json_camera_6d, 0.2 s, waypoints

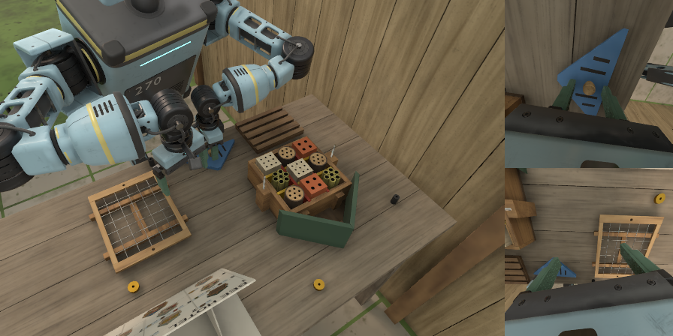R -166 20 820, -3 63 78, -69 55 -47, 110. L -136 -57 1095, -2 63 78, -47 -69 55, 49. Base. Camera 1651, 2 -63 -77
{"right": {"position": [-0.166, 0.020, 0.820], "rotation": [0.728, 0.544, -0.417, -0.685, 0.553, -0.474], "gripper": 0.110}, "left": {"position": [-0.136, -0.057, 1.095], "rotation": [-0.884, 0.353, -0.307, -0.467, -0.693, 0.548], "gripper": 0.049}, "base": [0.000, 0.000, 0.000]}

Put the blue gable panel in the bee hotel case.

{"right": {"position": [-0.167, 0.020, 0.820], "rotation": [0.728, 0.544, -0.417, -0.685, 0.553, -0.474], "gripper": 0.110}, "left": {"position": [-0.136, -0.055, 1.098], "rotation": [-0.883, 0.353, -0.309, -0.468, -0.692, 0.549], "gripper": 0.049}, "base": [0.000, 0.000, 0.000]}
